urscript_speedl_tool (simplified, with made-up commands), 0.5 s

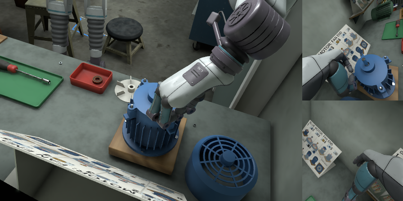R -383 256 434, 0 100 0, -4 0 -100, 119, tips 21 -14 152, 30 130 154, 6 130 155. L 101 438 350, 1 100 2, 87 -2 50, 1, tips 24 -43 133, 27 -74 135, 9 -54 93. Base. Camera 621, 9 73 67, 99 -12 0

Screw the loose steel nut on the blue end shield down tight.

right: speedl(in_tool([0.000, 0.000, 0.000, 0.00, 0.00, 0.00]), a=5)
right: rq_move(0)
right: set_thumb([0.000, 0.000, 0.000])
right: set_index([0.000, 0.000, 0.000])
right: set_middle([0.000, 0.000, 0.000])
left: speedl(in_tool([0.003, 0.003, 0.003, -0.08, 0.03, -1.15]), a=5)
left: rq_move(252)
left: set_thumb([0.000, 0.000, 0.000])
left: set_index([0.000, 0.000, 0.000])
left: set_middle([0.000, 0.000, 0.000])
set_base([0.000, 0.000, 0.000])
